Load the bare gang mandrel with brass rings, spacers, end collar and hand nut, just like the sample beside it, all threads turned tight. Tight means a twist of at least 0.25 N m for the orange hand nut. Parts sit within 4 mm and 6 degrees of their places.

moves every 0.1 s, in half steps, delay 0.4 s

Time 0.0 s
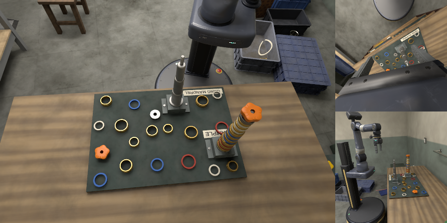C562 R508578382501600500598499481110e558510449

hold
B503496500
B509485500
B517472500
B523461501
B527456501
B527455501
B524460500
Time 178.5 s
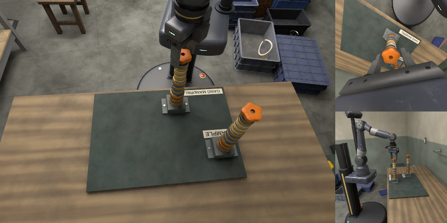C562 R514602345500600500547500588054e525512423

R499500502500384500500
R499500502500386500500
R499498502500394500481
R500498500500434500500
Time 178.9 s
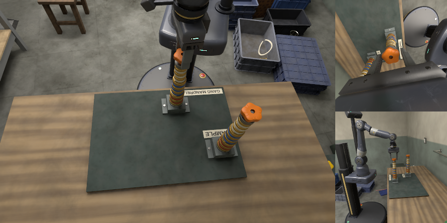C562 R514602345500600500460500592054e525512423

R500500500500476500500
R499500502
R499500502500500500500
hold
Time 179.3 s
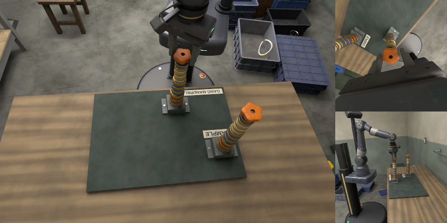C562 R514602345500600500411500546047e525512423

hold
R499500502500546500500
R499500502500592500500
R499500502500608500500
R499500502500608500500
R499500502499610502500
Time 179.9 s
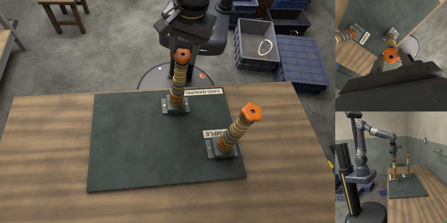C562 R514602345500600500411500546044e525512423

R499500502499610502500
R497500501499608502500
R497500501499608502500
R497500501499610502500
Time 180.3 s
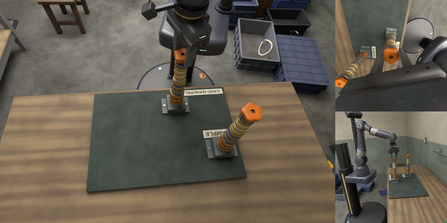C562 R514602345500600500473500596044e525512423

R499500502499610502500
R499500502499610502500
R499500502499610502500
R497500501499610502500
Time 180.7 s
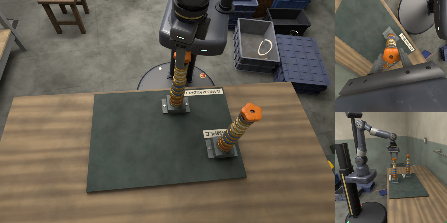C562 R514602345501600500552499585044e525512422

R497500501499610502500
R499500502499608502500
R499500502501610503500
R499500502501610503500
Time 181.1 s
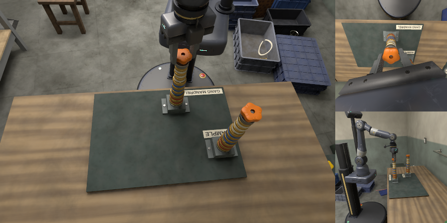C562 R514602345501600500598499518044e524512423

R498500503501608503500
R498500503501608503500
R498500503501610503500
R499500502502610501500
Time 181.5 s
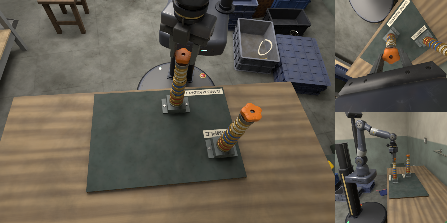C562 R514602345501600500579499439044e525512423

R499500502502608501500
R499500502502610501500
R499500502500610500500
R499500502500610500500
